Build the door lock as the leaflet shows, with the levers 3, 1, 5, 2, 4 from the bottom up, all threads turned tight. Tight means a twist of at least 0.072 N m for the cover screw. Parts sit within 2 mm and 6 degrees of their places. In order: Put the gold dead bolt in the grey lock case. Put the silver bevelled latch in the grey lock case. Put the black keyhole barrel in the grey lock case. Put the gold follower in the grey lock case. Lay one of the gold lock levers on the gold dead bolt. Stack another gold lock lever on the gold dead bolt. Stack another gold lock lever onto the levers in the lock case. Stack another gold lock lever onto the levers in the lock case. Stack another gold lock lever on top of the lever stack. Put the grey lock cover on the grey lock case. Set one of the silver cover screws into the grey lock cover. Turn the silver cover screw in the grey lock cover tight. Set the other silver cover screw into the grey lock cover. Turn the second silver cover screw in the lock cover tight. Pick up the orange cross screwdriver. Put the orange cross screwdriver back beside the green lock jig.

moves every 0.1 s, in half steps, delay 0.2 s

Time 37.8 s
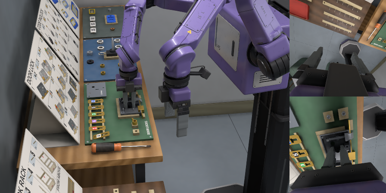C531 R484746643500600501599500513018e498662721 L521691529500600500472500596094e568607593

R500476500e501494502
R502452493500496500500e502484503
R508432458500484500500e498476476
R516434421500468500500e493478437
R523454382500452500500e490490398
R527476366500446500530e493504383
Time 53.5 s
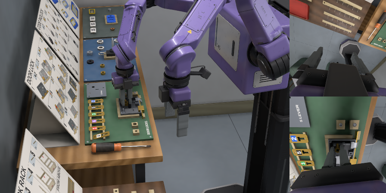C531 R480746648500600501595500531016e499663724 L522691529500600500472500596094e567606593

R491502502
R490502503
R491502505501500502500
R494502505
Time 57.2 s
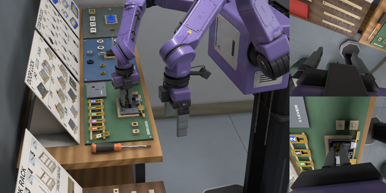C531 R480746648502600501595498531016e499663724 L521691529500600500472500596094e567606593

hold
R500502497
hold
R499502496
R499502496
R498502494
R496502495
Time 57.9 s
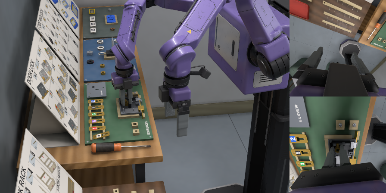C531 R480746648502600502595498531016e498663724 L521691529500600500472500596094e567606593

hold
R496500498
hold
R497502500
R498502501
hold
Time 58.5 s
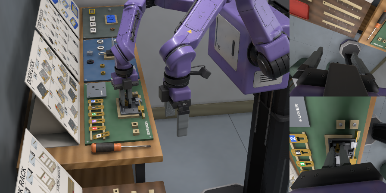C531 R480746648502600502595497531016e498663723 L522691529500600500472500596094e567607593

R500500503
hold
R501502504
hold
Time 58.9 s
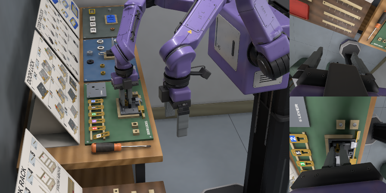C531 R480746648502600501595498531016e498663724 L522691529500600500472500596094e567607593

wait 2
R498502501
R498502504
R501502504
hold
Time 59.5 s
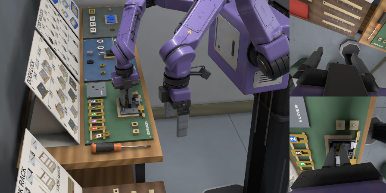C531 R480746648502600501595498531016e499662724 L521691529500600500472500596094e567606593

R500502503501502502500
hold
R500502503500500500500
R500502503502496499500
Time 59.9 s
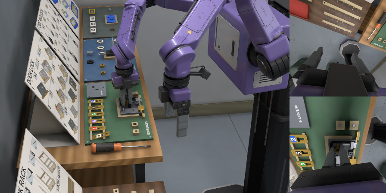C531 R480746648501600501595499531016e499662725 L521691529500600500472500596094e567606593

R500502503502494499500
R501502504502498499500
R500502503500504500500
R500502503500508500500
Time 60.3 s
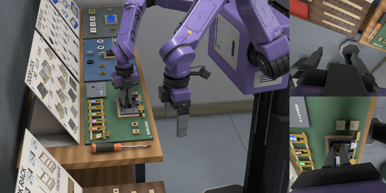C531 R480746648502600501595498532016e499662724 L521691529500600500472500596094e567606593

R500500500500500500500
hold
hold
hold
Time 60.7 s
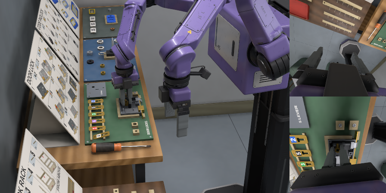C531 R480746648501600501595498531016e499662725 L521691529500600500472500596094e567607593

hold
R501500502500500500510
R501500502500500500506
hold
hold
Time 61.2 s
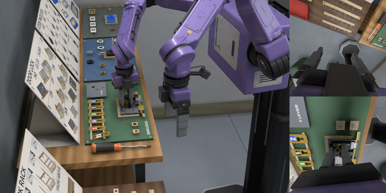C531 R480746648502600501595498532025e499662724 L521691529500600500472500596094e567607593

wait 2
R497476500500498500500
R492454496504492502500
R470444485512468506500e496476470
R449454471523440513500e489484435
R433470464528420519500e487494423
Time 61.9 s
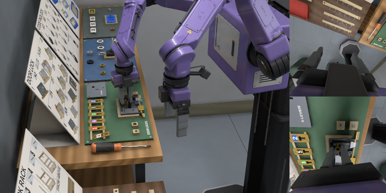C531 R480743648501600501594498533022e499660725 L521691529500600500472500596094e567606593

R430484461530412525533e490500426
R432492462526410530500e493510447
R433496464523408533500e494516461
R433498461517408535500e496520482
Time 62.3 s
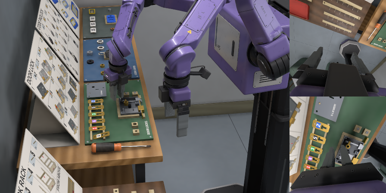C531 R470736643489599513574499567024e497658714 L521691529500600500472500596094e568607593

R431498458513410538500e496526495
R427502450507412538500
R429506449503420536500
R449514461500440526500
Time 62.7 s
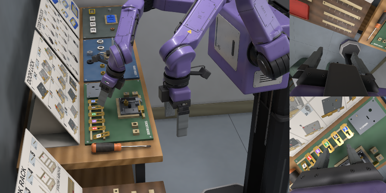C531 R459736637463592512530499595055e496662709 L521691529500600500472500596094e567606593

R473522478498464517500
R491520492
R499514498498494504500
hold
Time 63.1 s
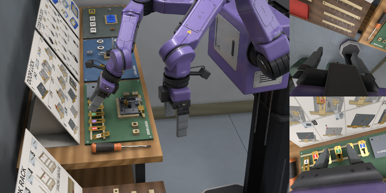C531 R449737630447585496492499600055e496666710 L521691529500600500472500596094e567606593

hold
hold
hold
hold
R499506498500498500480
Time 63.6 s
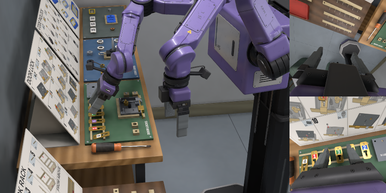C531 R449739629446584494489500599055e496666710 L521691529500600500472500596094e567606593

R497512500
R497520500500496500500e500516503
R497522500e500520503
R499520498
R500518500
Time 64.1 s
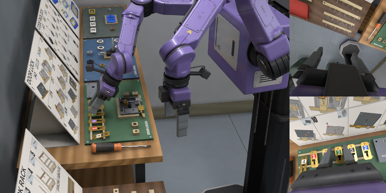C531 R449741629446584494488500599035e496667710 L521691529500600500472500596094e567606593

R500512500
hold
hold
hold
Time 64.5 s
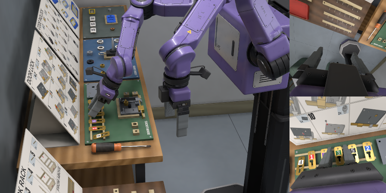C531 R448744629446584493487500599035e496670710 L521691529500600500472500596094e567607593

R500500500499500498465
hold
hold
hold
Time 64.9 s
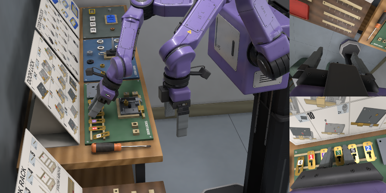C531 R448744629446584493487500599025e496670710 L521691529500600500472500596094e567607593

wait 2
R503478500
R510456503
R543442509e503464523
R583448518e505464532
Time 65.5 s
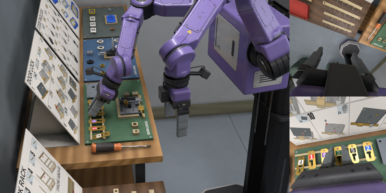C531 R448743629446584493487501599025e496670710 L521691529500600500472500596094e567607593

R615466526e506468533
R626484530503502500500e506476526
R618500529
R598508524
